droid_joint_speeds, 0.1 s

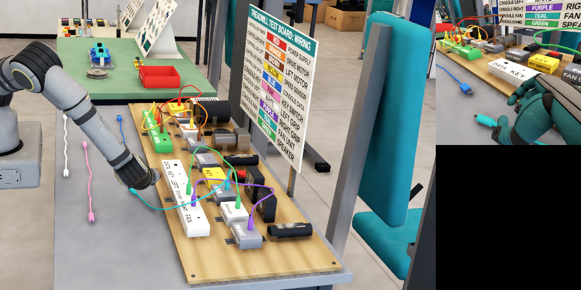R joints 63 60 32 99 34 50 -76, 430 -66 842, -27 65 -71, 93 38 0, 11, tips 14 23 90, 14 56 92, 5 36 63. Torso joints 577. Base. Camera 237 -1442 1542, 26 89 -38, 96 -25 7

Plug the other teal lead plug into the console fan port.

[0.03, 0.19, 0.05, 0.22, 0.09, -0.37, -0.23, 0.87, 0.000, 0.000, 0.000, 0.000, 0.000, 0.000, 0.000, 0.000, 0.000, 0.000, 0.000, 0.000, 0.00]
